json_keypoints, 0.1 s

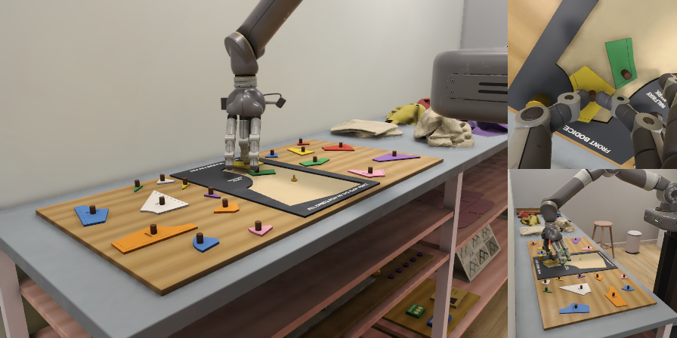R 748 18 50, -3 3 -100, -71 71 4, 6, tips 0 -15 176, 30 95 176, 0 14 178, -30 95 177. Base. Camera -153 670 315, 77 -58 -26, -60 -80 -3
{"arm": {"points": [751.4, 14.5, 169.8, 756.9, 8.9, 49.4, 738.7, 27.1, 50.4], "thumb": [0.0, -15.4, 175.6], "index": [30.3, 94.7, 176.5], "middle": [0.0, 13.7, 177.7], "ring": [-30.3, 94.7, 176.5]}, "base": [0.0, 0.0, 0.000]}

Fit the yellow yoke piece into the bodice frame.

{"arm": {"points": [751.5, 14.6, 168.6, 755.0, 11.1, 48.3, 740.8, 25.1, 49.2], "thumb": [0.0, -6.2, 172.0], "index": [30.3, 95.6, 176.3], "middle": [0.0, 0.7, 172.3], "ring": [-30.3, 95.6, 176.3]}}
